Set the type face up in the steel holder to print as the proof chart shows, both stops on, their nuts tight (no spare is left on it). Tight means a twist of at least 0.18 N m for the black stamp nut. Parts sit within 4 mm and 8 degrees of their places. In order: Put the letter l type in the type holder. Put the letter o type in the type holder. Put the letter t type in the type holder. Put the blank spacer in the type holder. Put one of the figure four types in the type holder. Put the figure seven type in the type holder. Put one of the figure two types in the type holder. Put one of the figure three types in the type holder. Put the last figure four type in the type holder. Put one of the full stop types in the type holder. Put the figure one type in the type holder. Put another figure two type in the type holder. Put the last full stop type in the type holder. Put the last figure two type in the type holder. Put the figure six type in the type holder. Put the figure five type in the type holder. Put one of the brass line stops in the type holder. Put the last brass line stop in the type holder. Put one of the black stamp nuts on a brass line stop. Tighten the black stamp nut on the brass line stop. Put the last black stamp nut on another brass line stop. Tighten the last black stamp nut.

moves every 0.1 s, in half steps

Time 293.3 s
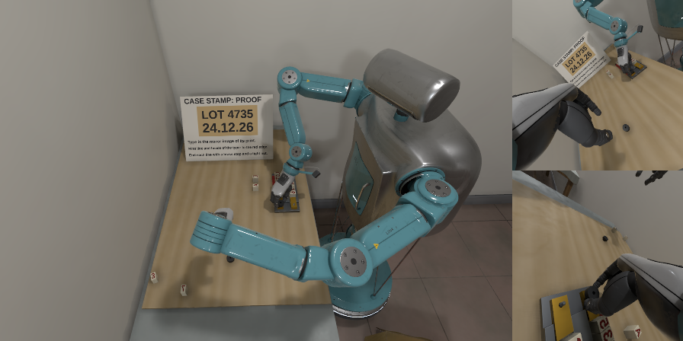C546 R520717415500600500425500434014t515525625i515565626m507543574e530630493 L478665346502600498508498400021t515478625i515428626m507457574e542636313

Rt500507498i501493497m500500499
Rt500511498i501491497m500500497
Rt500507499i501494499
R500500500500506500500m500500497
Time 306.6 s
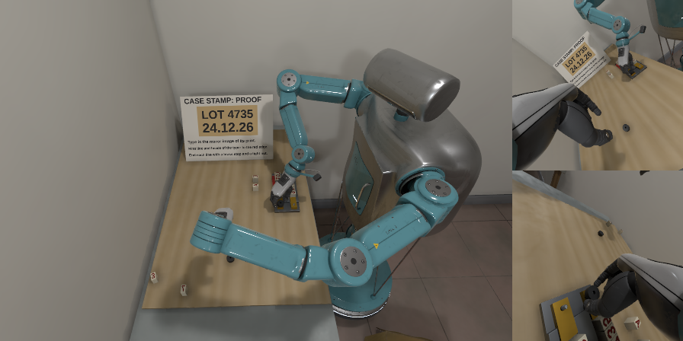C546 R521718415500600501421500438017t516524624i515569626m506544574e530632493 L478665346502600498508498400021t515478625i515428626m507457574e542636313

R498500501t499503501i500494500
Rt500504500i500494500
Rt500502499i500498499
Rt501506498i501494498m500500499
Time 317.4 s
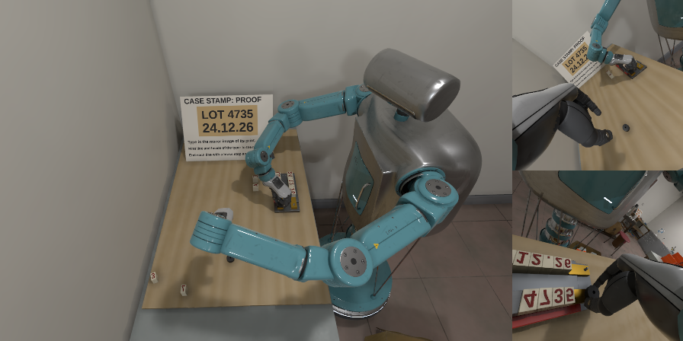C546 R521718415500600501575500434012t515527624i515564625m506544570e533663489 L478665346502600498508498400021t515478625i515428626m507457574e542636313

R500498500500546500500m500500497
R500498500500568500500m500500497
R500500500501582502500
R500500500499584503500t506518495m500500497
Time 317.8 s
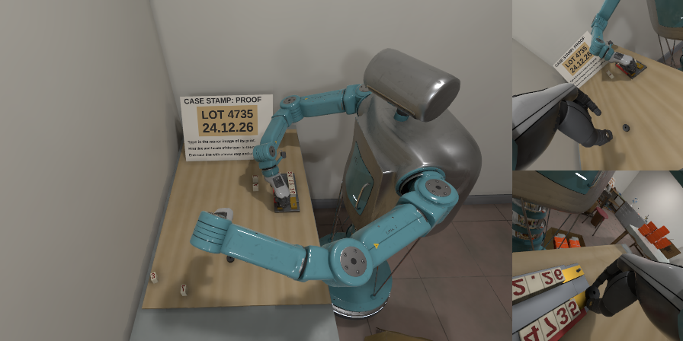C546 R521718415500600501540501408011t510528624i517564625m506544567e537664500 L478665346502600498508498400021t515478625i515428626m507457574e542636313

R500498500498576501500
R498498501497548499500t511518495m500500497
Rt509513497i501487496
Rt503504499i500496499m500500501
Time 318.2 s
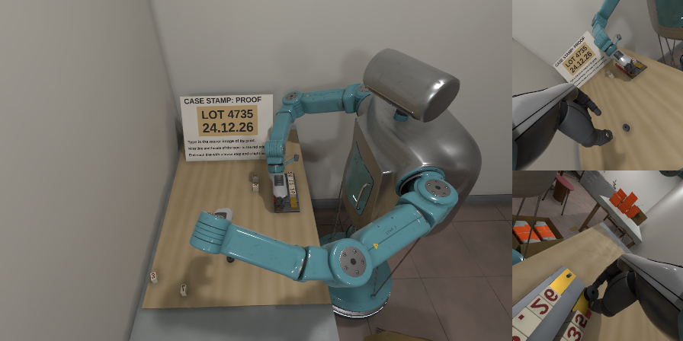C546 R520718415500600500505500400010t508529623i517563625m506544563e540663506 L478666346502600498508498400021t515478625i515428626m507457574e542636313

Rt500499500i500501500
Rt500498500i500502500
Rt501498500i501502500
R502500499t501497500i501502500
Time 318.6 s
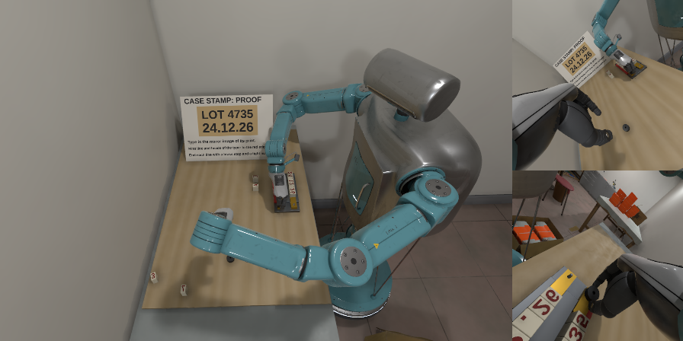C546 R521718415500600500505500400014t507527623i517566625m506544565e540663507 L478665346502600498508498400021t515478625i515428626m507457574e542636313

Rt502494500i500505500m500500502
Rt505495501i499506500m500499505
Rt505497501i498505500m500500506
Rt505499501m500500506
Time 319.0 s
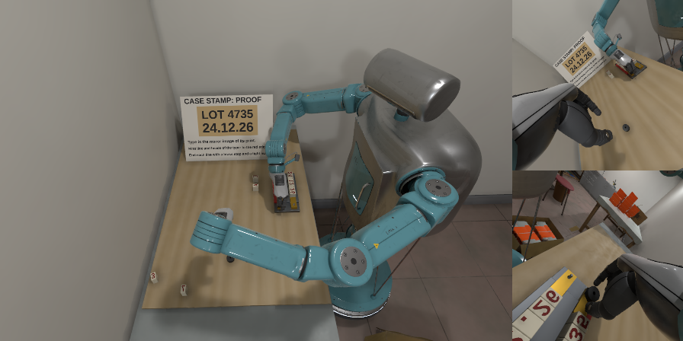C546 R521718415500600500505500400022t511521624i516572625m506543570e540663506 L478665346502600498508498400021t515478625i515428626m507457574e542636313

hold
Rt502500500
Rm500500501
Rt501500500m500500501
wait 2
R500490500 L499510504t500502500i500498500
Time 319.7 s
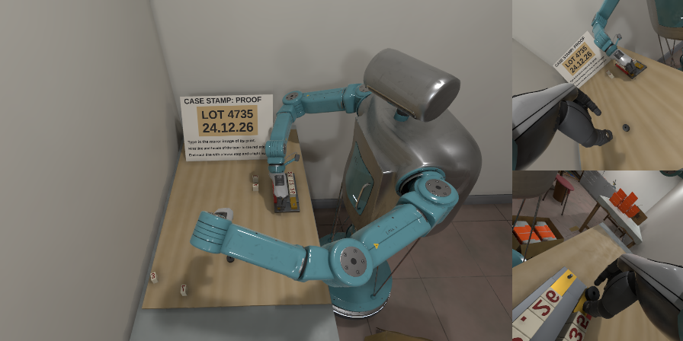C546 R521718415500600500505500400023t515521624i515573625m506543574e540663506 L478666346502600498508498400021t515478625i515428626m507457574e542636313

R498478501 L497522509500498500500
R497460503 L494542514
R492448509502500499500 L492560521501496502500
R472448532501498497500 L491580530501494502500
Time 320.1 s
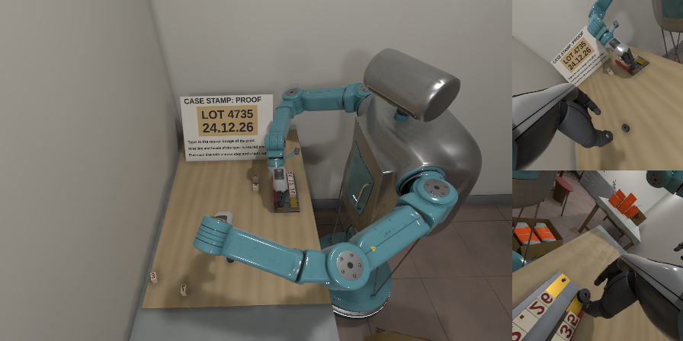C546 R520709416500600500505500400023t515521624i515573625m506543574e539660507 L476676350502600498511498401023t515480625i515426626m507457574e542641313

R451458556501496497500 L489598537503494501500
R430474577501494496500 L488614542503494501500
R423490586503492495500 L488620540501494504500e500554515
R419496589503490495500 L490614533501494504500e499548517
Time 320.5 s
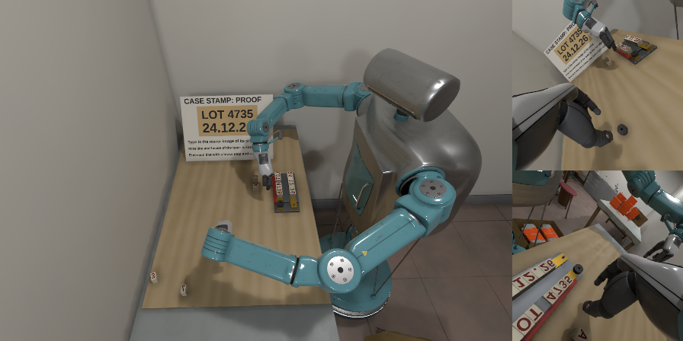C546 R505704433504600501510501400023t515521624i515573625m506543574e540656512 L474699358501600499515499401023t515480625i515426626m507457574e542652316

R422498590503490495500 L491600524
R425500585503492495500 L494578514
R432502576503494497500 L499558509500498500500
R446500561504494499500 L499536504
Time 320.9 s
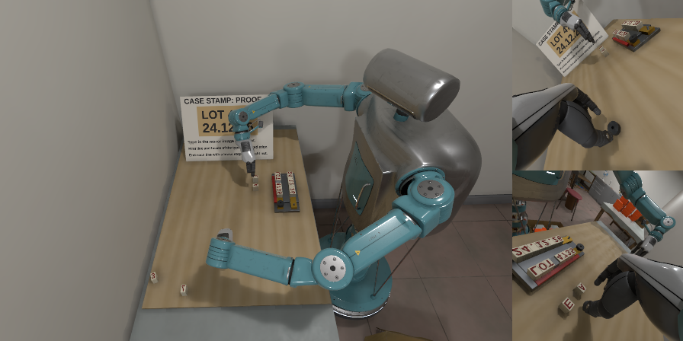C546 R490704450507600503515502401023t515521624i515573625m506543574e539654511 L473715361501600500517500401023t515480625i515426626m507457574e542660320

R458500547504494499500 L500520500
R470500531
R483500518 L500502500
R492500509
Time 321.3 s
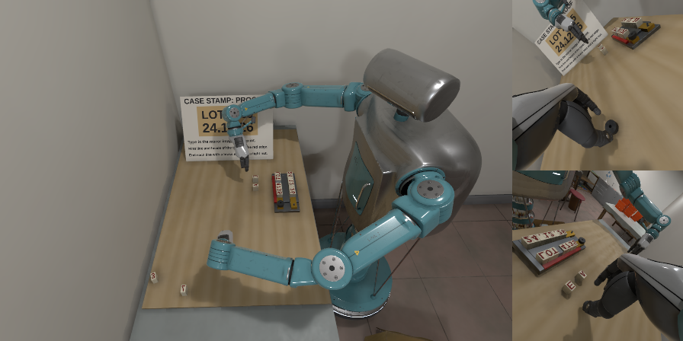C546 R485704456507600504518502402023t515521624i515573625m506543574e537653508 L473716361500600500517500401023t515480625i515426626m507457574e542661321

hold
hold
hold
hold
L499510498501500502500
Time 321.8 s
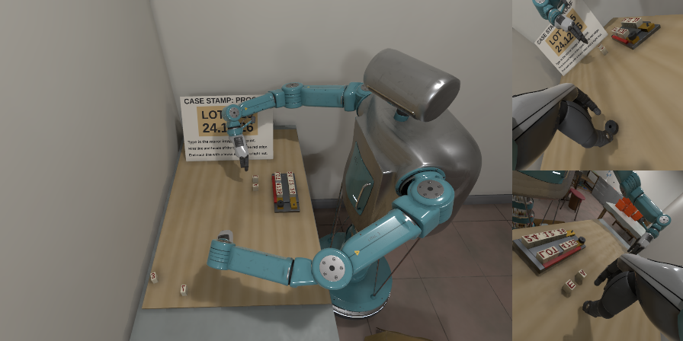C546 R485704456507600504518503402023t515521624i515573625m506543574e537653508 L473716361500600500517500401023t515480625i515426626m507457574e542661321

L499522498
L501528497
L500526500t500496500i500504500
L500522500t500493500i500506500
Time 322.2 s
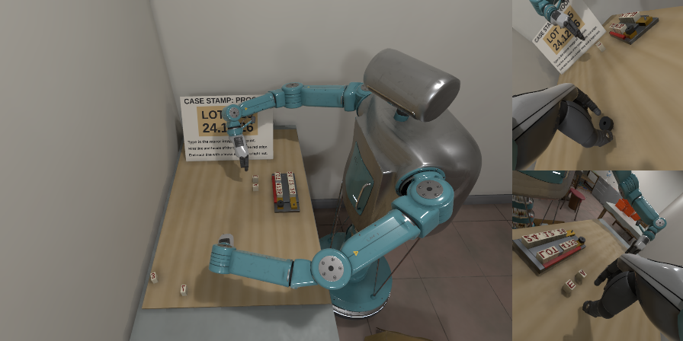C546 R485704456507600504518503402023t515521624i515573625m506543574e537653508 L473722361500600500517500401021t515478625i515428626m507457574e542663322

L500516500i500506500
L500508500t500494500i500506500
Lt500495500i500506500
Lt500499499i500502499
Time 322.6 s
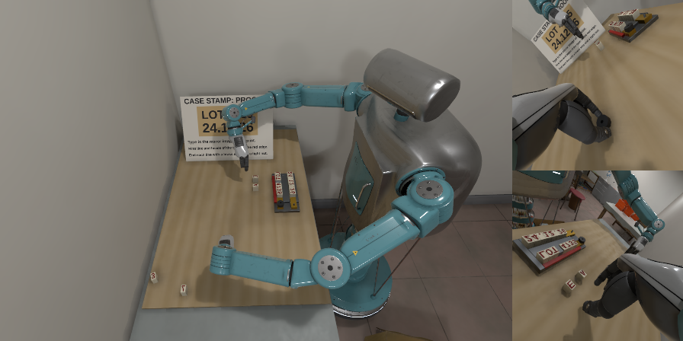C546 R485704456507600504518503402023t515521624i515573625m506543574e537653508 L473723361500600500517500401013t515473625i515433626m507457574e542664323

Lt500495498i500505498
Lt500491497i501509497m500500497
Lt501489497i502510497
Lm500500497
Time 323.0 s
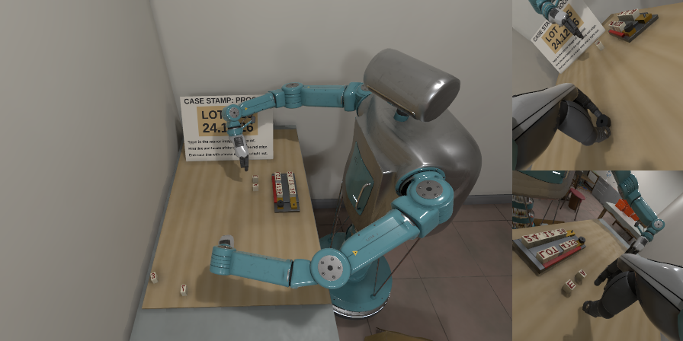C546 R485704456507600504518503402023t515521624i515573625m506543574e537653508 L473723361500600500517500401011t515472624i516434625m507457571e542664323

L500496500i501510498m500500497
L500486500m500500497
L500468500m500500497
L501450502
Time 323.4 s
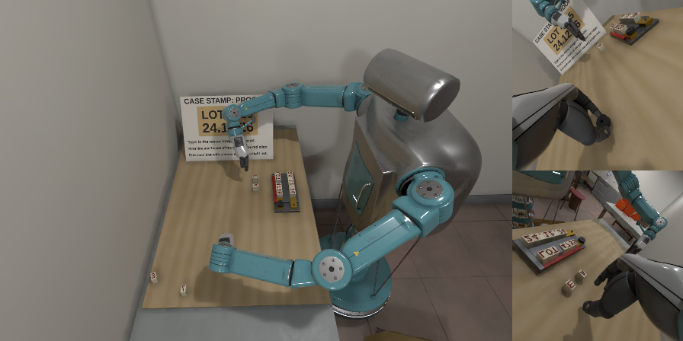C546 R485704456507600504518503402023t515521624i515573625m506543574e537653508 L473719361499600500517500401011t516472624i515434625m507457567e542663322

L512438511m500500497
L529432524e512474460
L548438543t500491498m500500497
L566452561
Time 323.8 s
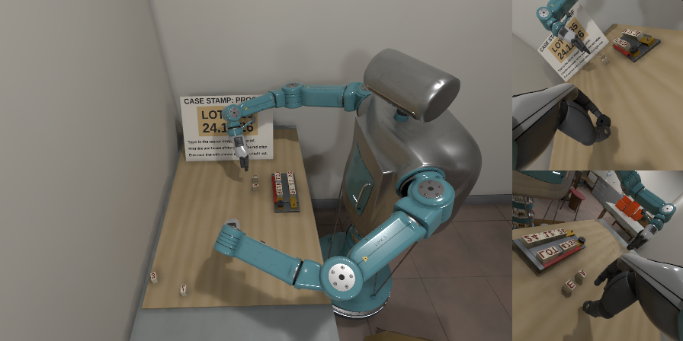C546 R485704456507600504518503402023t515521624i515573625m506543574e537653508 L480706368499600500517500401011t516472624i515434625m507457564e545658314

L580470571
L588484579m500499499
L592492582
L592498584e506502494
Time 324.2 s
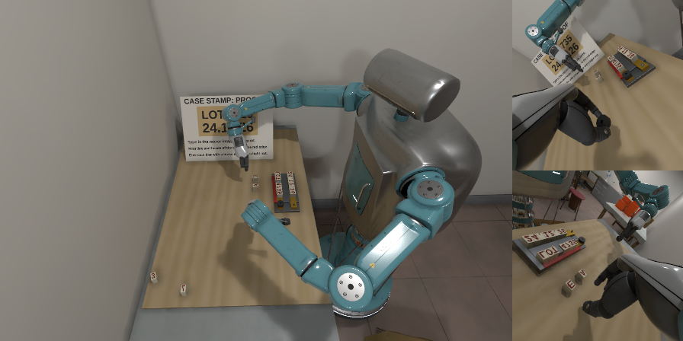C546 R485704456507600504518503402023t515521624i515573625m506543574e537653508 L499703384499600500517500401012t515472624i515434625m507456563e549659309

L592500584
L592500584
L592502584501500497500
L592502584
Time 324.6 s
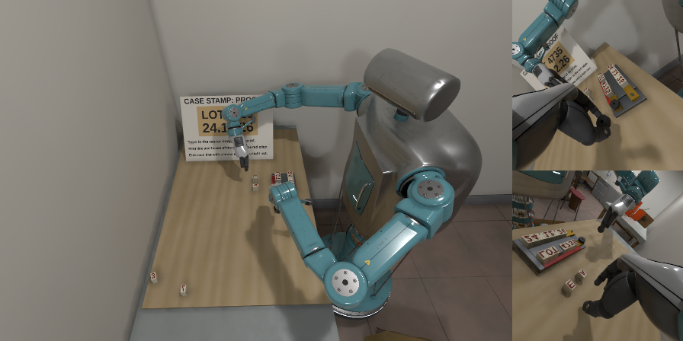C546 R485704456507600504518503402023t515521624i515573625m506543574e537653508 L518703402499600500517500401012t515472624i515434625m507456563e548661311

L587508579
L576518568
L556530551
L535536531
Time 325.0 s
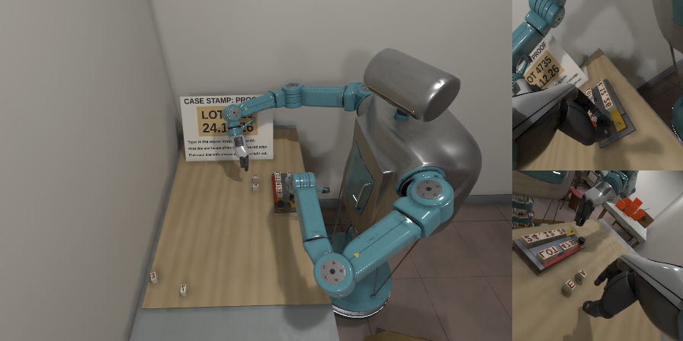C546 R485704456507600504518503402023t515521624i515573625m506543574e537653508 L532707415500600500517500401012t515472624i515434625m507456563e545666319

L518532515
L506524506
L501514502
hold
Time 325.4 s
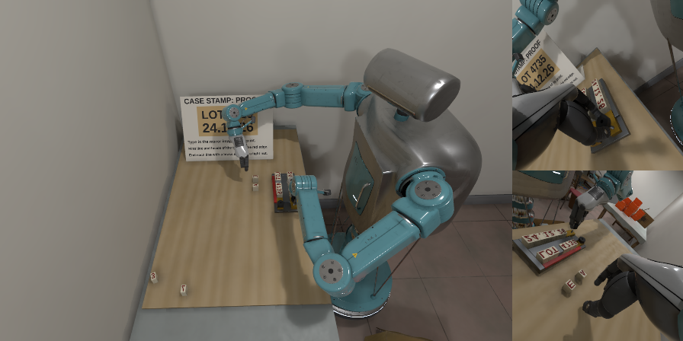C546 R485704456507600504518503402023t515521624i515573625m506543574e537653508 L534712416500600500517500401012t515472624i515434625m507456563e546670321

hold
hold
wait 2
L499506496503500495500
L496514495503500491500
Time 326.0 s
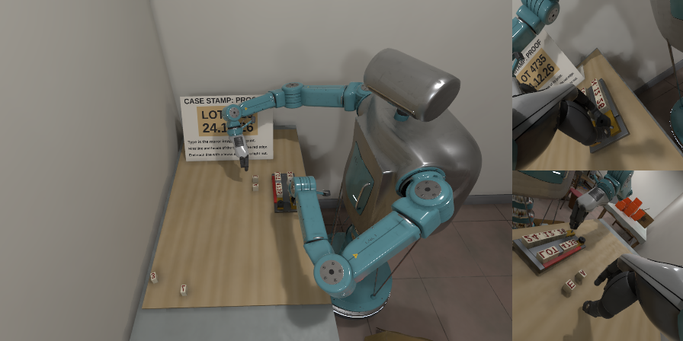C546 R485704456507600504518503402023t515521624i515573625m506543574e537653508 L534712415502600501517501401012t515472624i515434625m507456563e546670320

L497514497502500493500
L500510500
L502508499
L500506500
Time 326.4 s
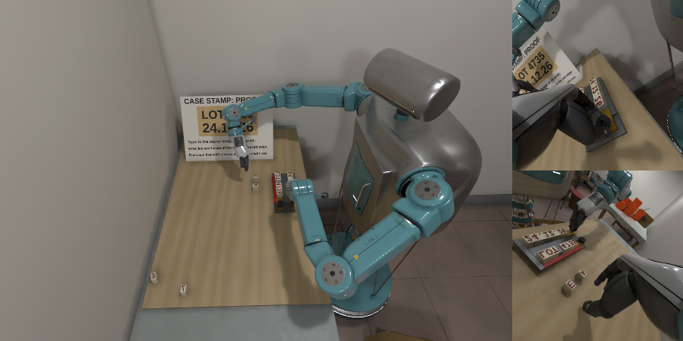C546 R485704456507600504518503402023t515521624i515573625m506543574e537653508 L534715415504600502517501401012t515472624i515434625m507456563e547671320

hold
L498502501
L500506500
L502508499
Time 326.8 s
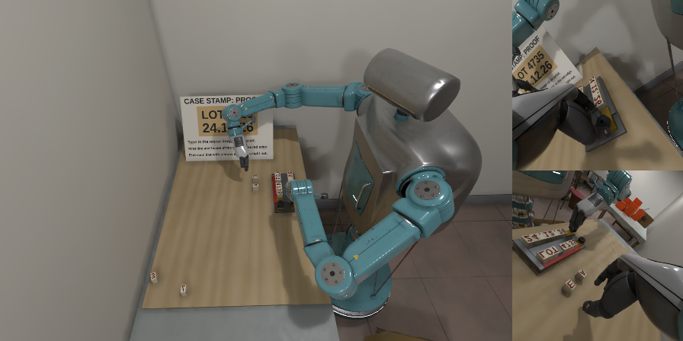C546 R485704456507600504518503402023t515521624i515573625m506543574e537653508 L534716415504600502517501401012t515472624i515434625m507456563e547671320

L500508500
L500506500
hold
hold
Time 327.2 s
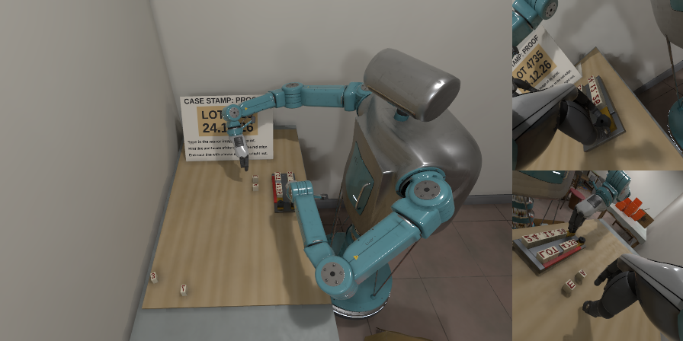C546 R485704456507600504518503402023t515521624i515573625m506543574e537653508 L534717415504600502517501401012t515472624i515434625m507456563e547672320

hold
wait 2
L501500502499534504500
L503498501497568509500
L503498501498590507500
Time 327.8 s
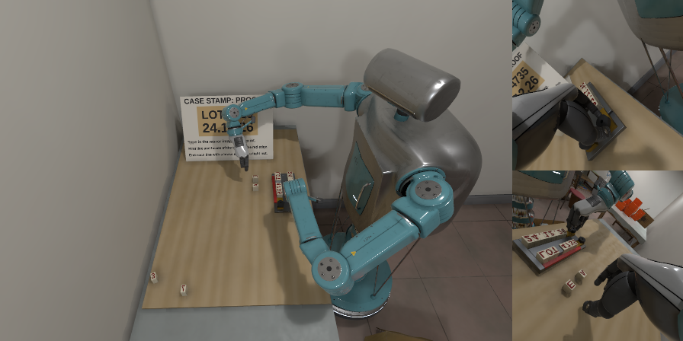C546 R485704456507600504518503402023t515521624i515573625m506543574e537653508 L534716415500600500486500401012t516472624i515434626m507456563e545669322

L501500502499600503500t498492498m500499500
L500500500500610500500t498491498i502511497
L502498499502616499500
L502498499502616499500t499491498
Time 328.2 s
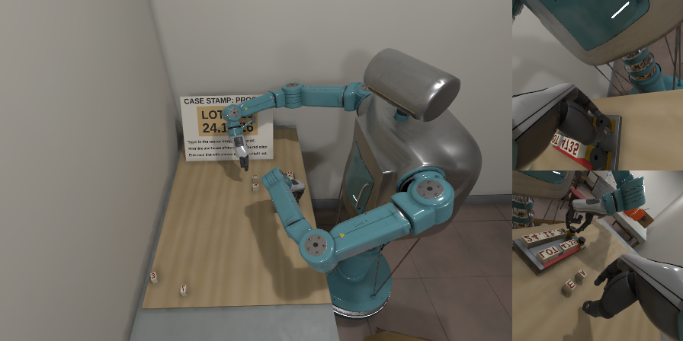C546 R485704456507600504518503402023t515521624i515573625m506543574e537653508 L534717416500600500419500441012t514472624i515434625m507455563e538666336

L500500500500616500500
L499500498498618501500e479472605
L499500498498618501500e486464599
L499500498500618500500
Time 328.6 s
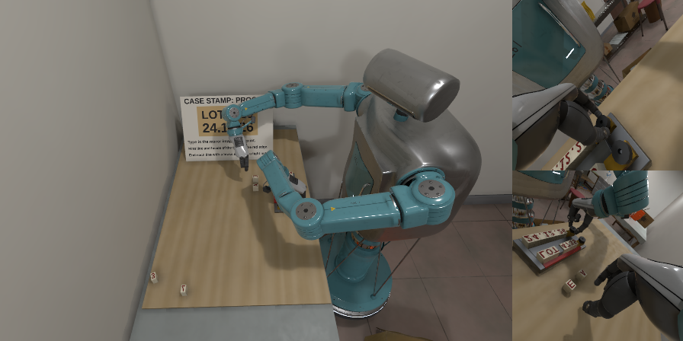C546 R485704456507600504518503402023t515521624i515573625m506543574e537653508 L534717415501600500402501522012t514472624i515435625m507455563e534661357

L499500498500616500500t501494499i501507498e500468578
L499500498501616502500t501497500i501504499
L499500498501616502500m500501502
L499500498500606500500t501495499m500501503
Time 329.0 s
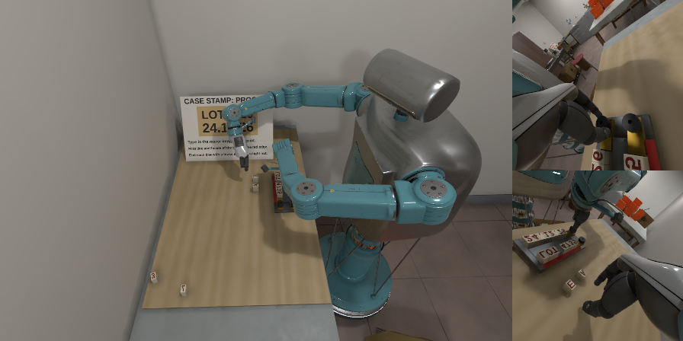C546 R485704456507600504518503402023t515521624i515573625m506543574e537653508 L534717415500600500451500587013t515474625i515435625m507455564e534656371

L499500498500590500500t500496499i500503499
L500500500500554500500t500498500i500501500m500500499
L500500500500518500500t499500500i500499500
L500500500500476500500t499501500i500498500
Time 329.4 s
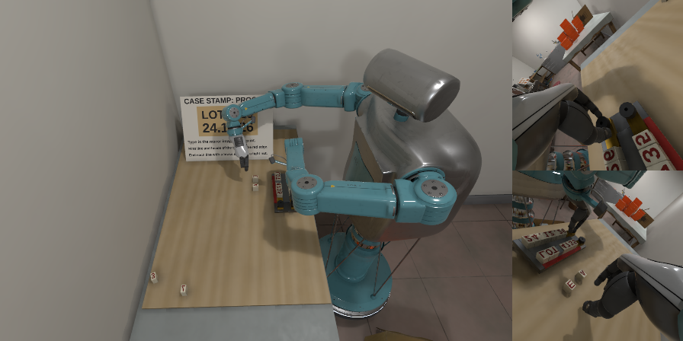C546 R485704456507600504518503402023t515521624i515573625m506543574e537653508 L534716415500600500480500598015t515475625i515434625m507456564e534653373

L502500499500442500500t499501500i500498500m500499499
L502500499500412500500t500502500i500497500
L500500500500392500500t500505499i500495500
L500502500500384500500m500501505e497524453
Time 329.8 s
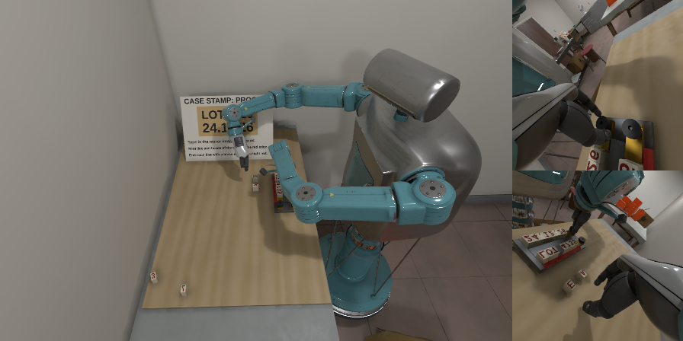C546 R485704456507600504518503402023t515521624i515573625m506543574e537653508 L534717415500600500424500565021t514478624i515430625m507455563e534658369

L501502502500382500500i500497500m500502507e492504437
L501500502500382500500t501501500m499502508
L500498500500382500500i500499500m499500506e500512408
L500500500500382500500t501499500
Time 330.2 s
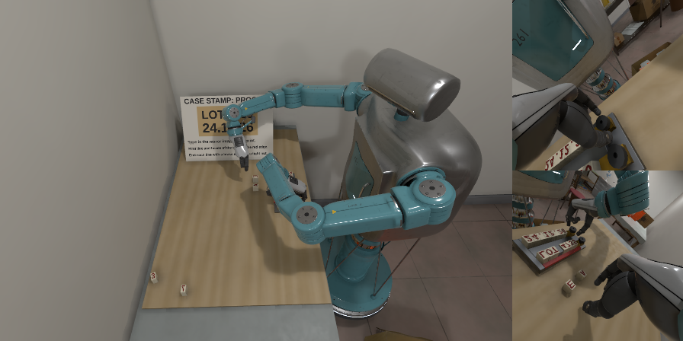C546 R485704456507600504518503402023t515521624i515573625m506543574e537653508 L534717415500600499401499484023t515480624i515427625m506457573e534660354

L500500500500382500500
L500500500502382499500m500500501
L500500500503382501500
L500500500503386501500m500500501
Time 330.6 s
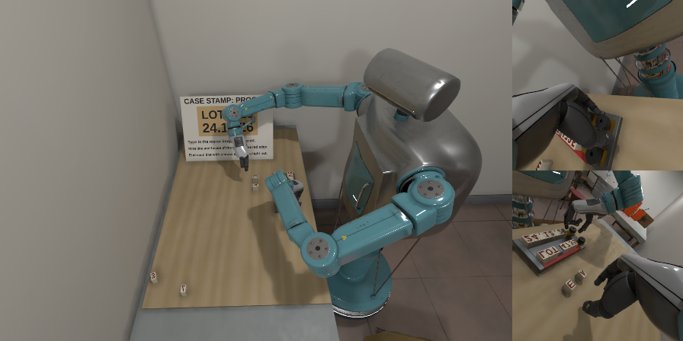C546 R485704456507600504518503402023t515521624i515573625m506543574e537653508 L534717415500600498447499415022t515479624i515427625m506457574e538664332

L501500502502390499500e534516430
R500500500 L503500503502392499500e550558452
L503498503503392501500e567600480
L500498500501386502500e564598504
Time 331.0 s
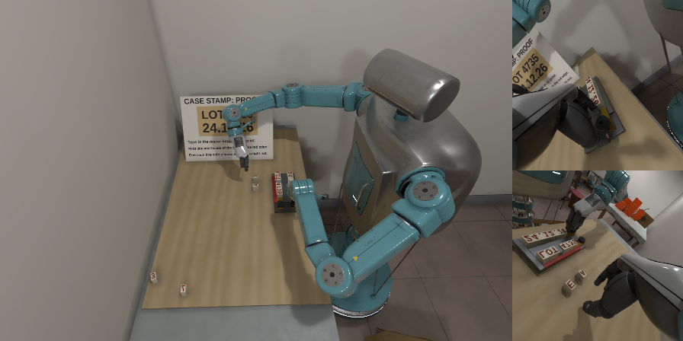C546 R485704456507600504518503402023t515521624i515573625m506543574e537653508 L534717416501600499523499403022t515479624i515427625m506457574e548675322

L497500499499382503500
L496498501499388503500t500496500i500504500
L498498501501402502500
L500498500501430502500t500496500i500504500
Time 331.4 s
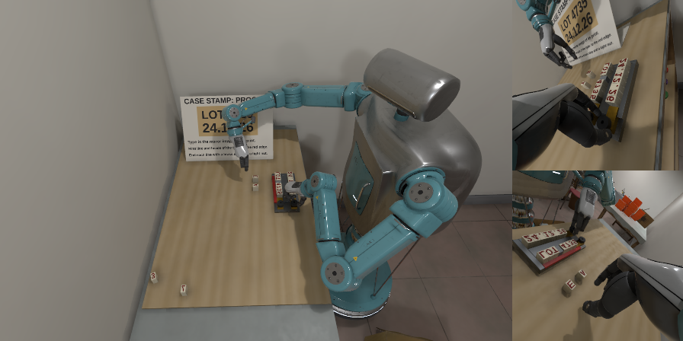C546 R485704456507600504518503402023t515521624i515573625m506543574e537653508 L534717415501600501583499445018t515476624i515430625m506457574e556689330

L500498500499466503500t500497500i500504500
Lt500497500i500504500
Lt500502500i500504500
Li500504500
Lt500501500i500504500
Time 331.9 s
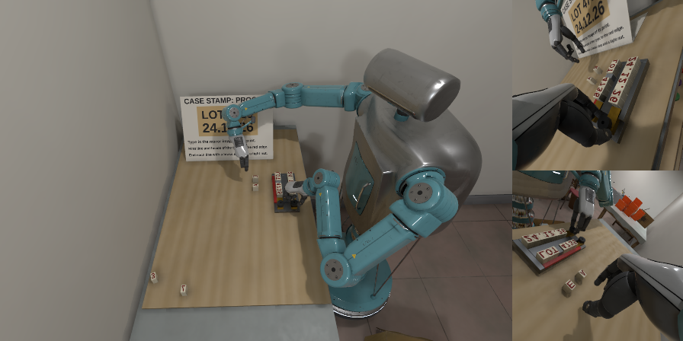C546 R485704456507600504518503402023t515521624i515573625m506543574e537653508 L533716415500600500588500452016t515477624i516435625m506457574e557692334

L503502501500506500500i500505500
L503502501500534500500t500496500i500503499
L502502499499568498500t501493499i501505498m500500497
L502502499499596498500t501493499i501506498
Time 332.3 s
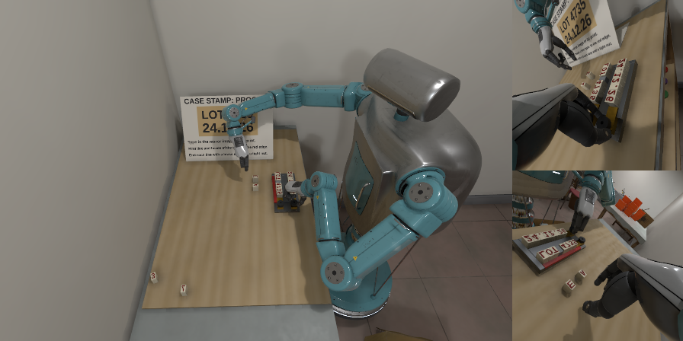C546 R485704456507600504518503402023t515521624i515573625m506543574e537653508 L534717416500600499574499432014t515475624i515436625m506456574e556688329

L502500499502612499500t500494499i501507498m500500497
L502500499502616499500t500494499i501509498m500500497
L502500499501614497500t500493498i502511497m500500497
L499498498501614497500m500500497
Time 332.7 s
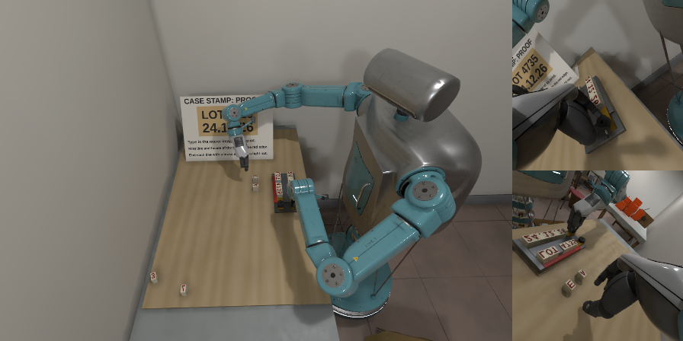C546 R485704456507600504518503402023t515521624i515573625m506543574e537653508 L534717416500600499502499400012t516473624i515436625m506456569e548676323

L499498498501616497500m500500497
L501500497502618499500i501510497m500500497
L501500497502620499500t499494499m500500497
L501498497499620498500m500500497
